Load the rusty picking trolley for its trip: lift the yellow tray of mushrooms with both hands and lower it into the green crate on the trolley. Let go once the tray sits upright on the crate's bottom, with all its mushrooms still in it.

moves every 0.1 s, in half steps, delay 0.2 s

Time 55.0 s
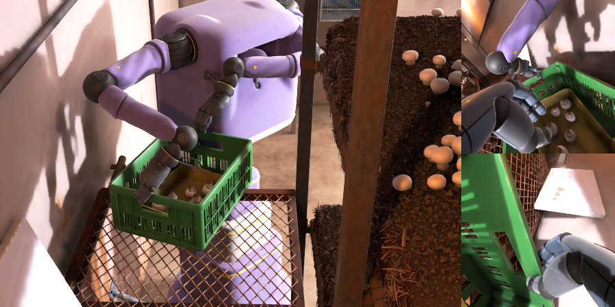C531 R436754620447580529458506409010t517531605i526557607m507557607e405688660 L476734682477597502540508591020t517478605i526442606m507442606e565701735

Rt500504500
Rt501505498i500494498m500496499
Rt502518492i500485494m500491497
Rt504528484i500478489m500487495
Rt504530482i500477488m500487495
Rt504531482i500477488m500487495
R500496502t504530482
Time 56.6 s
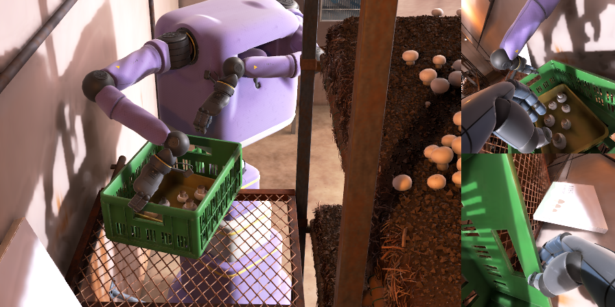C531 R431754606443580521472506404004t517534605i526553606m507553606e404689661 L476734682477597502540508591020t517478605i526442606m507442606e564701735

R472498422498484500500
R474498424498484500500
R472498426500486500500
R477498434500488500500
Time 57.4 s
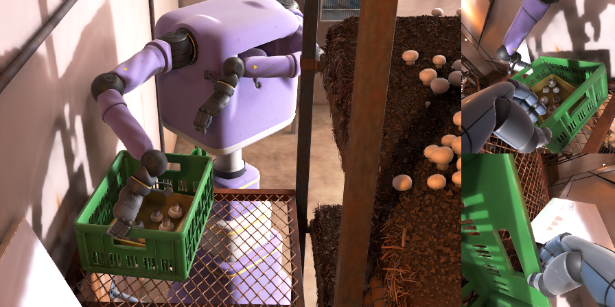C531 R422754577441580512488506401004t517533605i526553606m507553606e413688655 L477734682477597502540508591020t517478605i526442606m507442606e564701735

R492498483500496500500
R495498490
hold
hold
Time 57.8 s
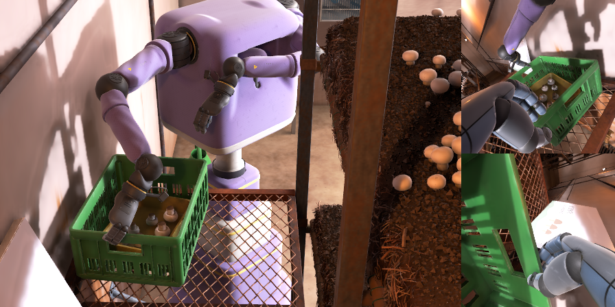C531 R421754573440580510491506401004t518533605i526553606m507553606e415688654 L476734682477597502540508591020t517478605i526442606m507442606e564701735

hold
R500498504t502525487i500484492m500492497
Rt500509497i500494498m500497499
Rt500499500i500501500m500501500
Rt500497500i500503500m500503500
Rt500495500i500505500m500505500
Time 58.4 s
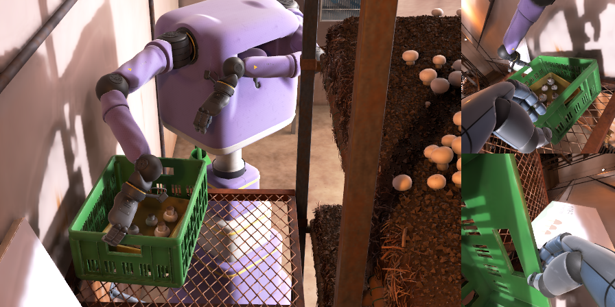C531 R421754572440580510491506401006t517532605i526554606m507554606e415688654 L476734682476597502540508591020t517478605i526442606m507442606e564701735

Rt500486500i500511500m500508500
Rt500486500i500508500m500505500
Rt500491500i500503500
hold
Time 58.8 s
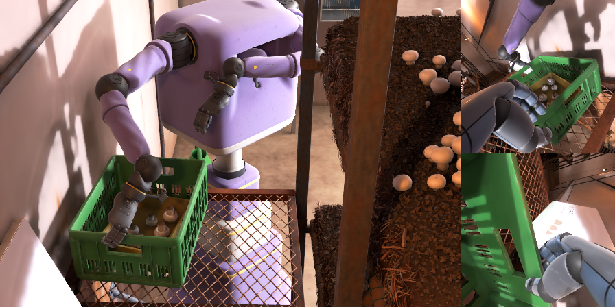C531 R420754572440580510491506401025t517521606i526562606m507562606e415688654 L476734682477597502540508591020t517478605i526442606m507442606e565701735

R500496504i500499500
R500494504
R500486504
R502474504
R507462505t500501500
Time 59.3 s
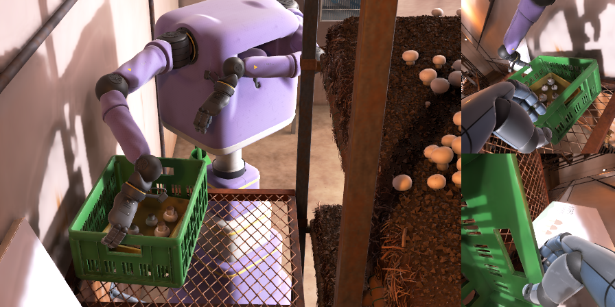C531 R421754572440580510491506401028t517518605i526562606m507562606e415688654 L476734682477597502540508591020t517478605i526442606m507442606e565701735

R513450507498498500500
R525440508
R537434512500498500500
R554434517500496500500
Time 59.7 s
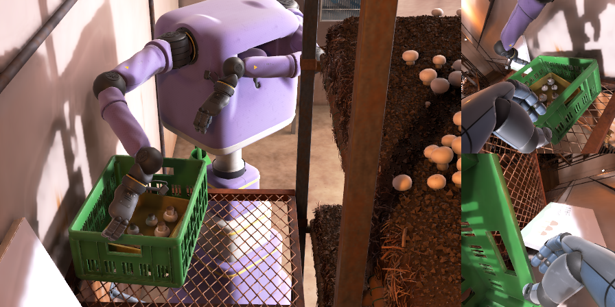C531 R422746573440580509492505400028t517518605i526562606m507562606e413686655 L476734682477597502540508591020t517478605i526442606m507442606e565701735

R566438517500496500500
R570448519500496500500
R566458519
R556470518500498500500
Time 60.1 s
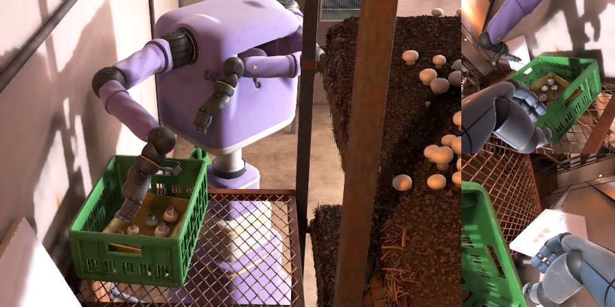C531 R434733576440580508495506400027t517519605i526562606m507562606e415683654 L476734682477597502540508591020t517478605i526442606m507442606e565701735

R548478515500498500500
R535484513
R523488508
R511492505
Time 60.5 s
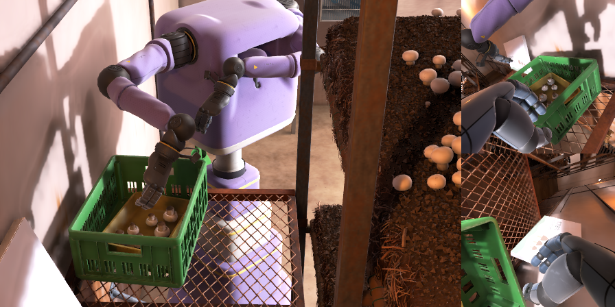C531 R446727579440580507496506400027t517519605i526562606m507562606e419681652 L476734682477597502540508591020t517478605i526442606m507442606e565701735

hold
R500496504
hold
hold
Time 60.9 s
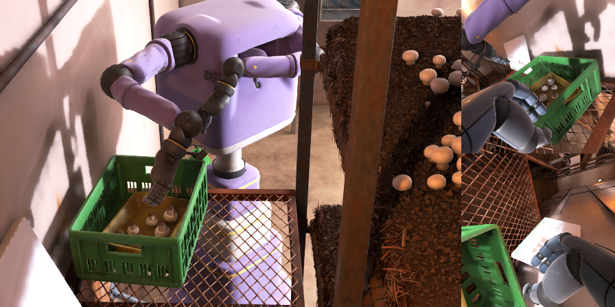C531 R448727579440580507496506400027t517519605i526562606m507562606e420681652 L476734682477597502540508591020t517478605i526442606m507442606e565701735

hold
hold
hold
hold
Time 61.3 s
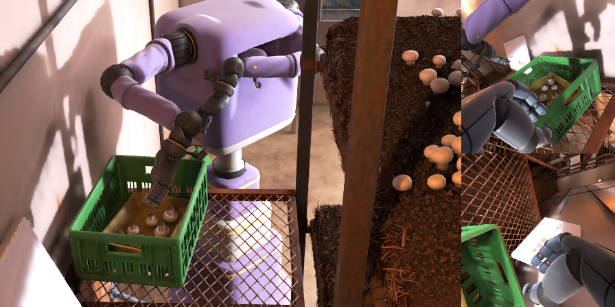C531 R448727579440580507496506400027t517519605i526562606m507562606e420681651 L476734682477597502540508591020t517478605i526442606m507442606e565701735

hold
hold
hold
hold
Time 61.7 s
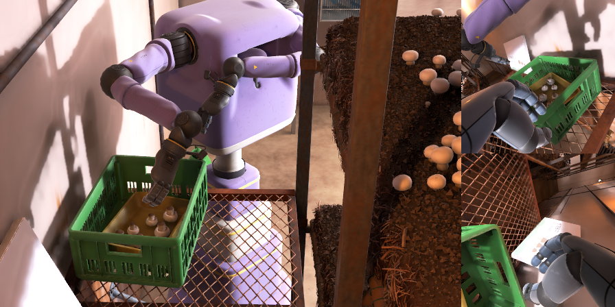C531 R448727579440580507496506400027t517519605i526562606m507562606e420681651 L476734682477597502540508591020t517478605i526442606m507442606e565701735

done
